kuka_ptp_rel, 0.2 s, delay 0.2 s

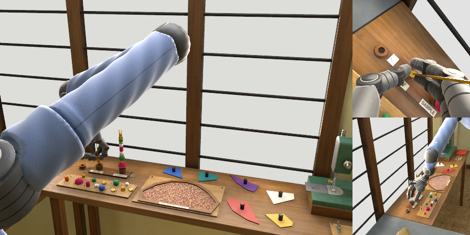R joints 115 24 -121 118 -60 -19 -132, 781 -44 871, 50 4 -86, 59 -74 31, 0, tips 0 -11 177, 15 7 177, -15 16 179. Torso joints 572. Camera -344 -691 1493, 91 24 -33, 26 -97 1

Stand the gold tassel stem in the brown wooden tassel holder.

PTP_REL {A1 -0.43, A2 -0.30, A3 -0.23, A4 -0.08, A5 -0.04, A6 -0.65, A7 0.34}
GRIP(0.0)
